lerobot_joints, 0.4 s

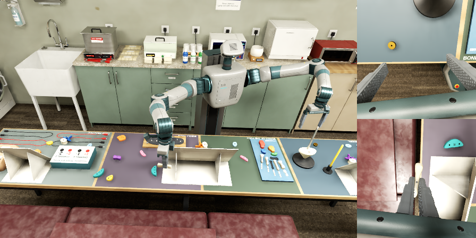R joints 109 57 -93 51 -90 107 -68, 639 -649 240, 0 0 -100, -88 48 0, 9. L joints 125 59 -121 105 106 -85 26, 564 398 167, 0 0 -100, -24 -97 0, 128. Torso joints 586. Base. Camera 1439 -879 1178, -74 28 -61, 34 94 2
{"right_j1.pos": 109.0, "right_j2.pos": 56.7, "right_j3.pos": -93.0, "right_j4.pos": 50.5, "right_j5.pos": -90.3, "right_j6.pos": 106.7, "right_j7.pos": -67.7, "right_grip.pos": 7, "left_j1.pos": 124.5, "left_j2.pos": 58.9, "left_j3.pos": -121.1, "left_j4.pos": 104.6, "left_j5.pos": 106.1, "left_j6.pos": -84.9, "left_j7.pos": 26.4, "left_grip.pos": 100, "t1.pos": 586.3, "forward.pos": 0.0, "left.pos": 0.0, "turn_left.pos": 0.0}

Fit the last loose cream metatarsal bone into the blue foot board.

{"right_j1.pos": 109.3, "right_j2.pos": 45.8, "right_j3.pos": -91.3, "right_j4.pos": 46.6, "right_j5.pos": -88.8, "right_j6.pos": 108.2, "right_j7.pos": -60.4, "right_grip.pos": 0, "left_j1.pos": 124.6, "left_j2.pos": 59.0, "left_j3.pos": -121.1, "left_j4.pos": 104.7, "left_j5.pos": 106.1, "left_j6.pos": -84.9, "left_j7.pos": 26.4, "left_grip.pos": 100, "t1.pos": 586.3, "forward.pos": -0.2, "left.pos": 0.0, "turn_left.pos": 0.0}
